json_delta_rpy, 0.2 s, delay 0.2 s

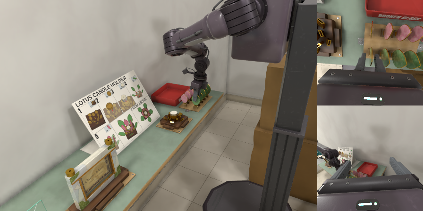R 311 -531 396, 81 57 -12, 56 -82 -13, 110. L 378 -119 76, 18 0 -98, 0 -100 0, 24. Base. Camera -143 982 713, 51 -71 -48, -84 -54 -9

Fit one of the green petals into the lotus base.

{"left": {"position": {"x": -0.7, "y": 0.4, "z": 0.2}}}
